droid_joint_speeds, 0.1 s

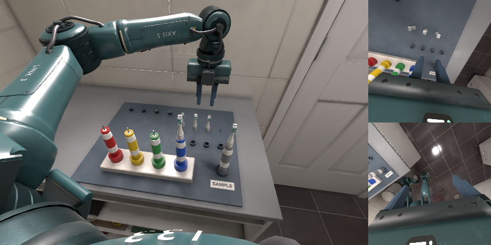R joints -19 137 37 103 -45 89 -145, 395 -271 341, 0 0 -100, 0 -100 0, 110. L joints 99 38 -90 88 -83 95 -110, 510 188 187, 0 0 -100, 34 -94 0, 28. Torso joints 350. Base. Head 29 42. Camera 103 40 485, 65 36 -67, 48 -88 0

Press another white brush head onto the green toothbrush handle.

[0.00, -0.01, 0.00, 0.00, 0.00, 0.00, 0.00, 0.00, -0.29, -0.33, -0.10, -0.70, -0.20, -0.27, -0.39, 0.74, 0.000, 0.000, 0.000, 0.00, 0.00, 0.00]
